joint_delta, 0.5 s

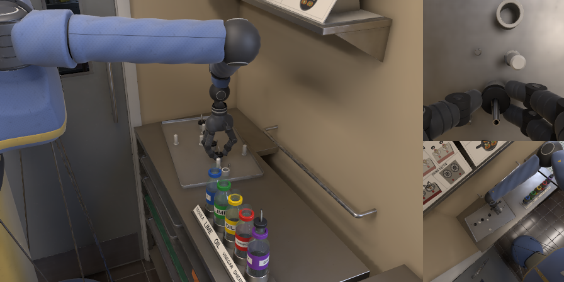R joints 89 17 -118 96 -62 -4 -12, 719 -10 44, 0 0 -100, -100 1 0, 23, tips 0 -24 176, 15 22 178, -15 22 178. Torso joints 900. Base. Camera 197 -1327 919, 30 81 -50, 94 -35 0

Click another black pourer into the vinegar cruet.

R560564508583475521506485t500523490i500482493m500482493 B500500500
